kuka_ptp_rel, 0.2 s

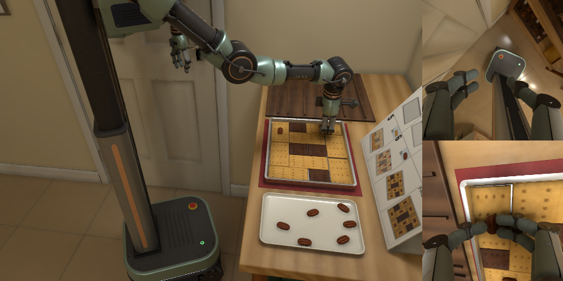R joints 37 3 44 11 -78 111, 610 -240 18, 6 14 -99, -41 -90 -15, 12, tips 0 -17 130, 12 13 130, -12 13 131. L joints -41 4 142 3 -100 113, 199 244 97, 0 0 -100, 34 -94 0, 45, tips 0 32 145, 12 -30 146, -12 -30 146. Torso joints 916. Base. Camera 50 -1064 728, 15 77 -62, 97 -23 -6

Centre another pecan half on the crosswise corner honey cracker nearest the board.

R: PTP_REL {A1 -0.10, A2 0.08, A3 0.02, A4 0.09, A5 0.07, A6 -0.07}
R: GRIP(13.1)
R: SET_thumb({thumb_x 0.0, thumb_y -2.5, thumb_z 0.6})
R: SET_index({index_x 0.0, index_y 2.5, index_z 0.8})
R: SET_middle({middle_x 0.0, middle_y 1.8, middle_z 0.4})
L: PTP_REL {A1 -0.02, A2 -0.19, A3 0.03, A4 -0.16, A5 -0.01, A6 -0.15}
L: GRIP(46.1)
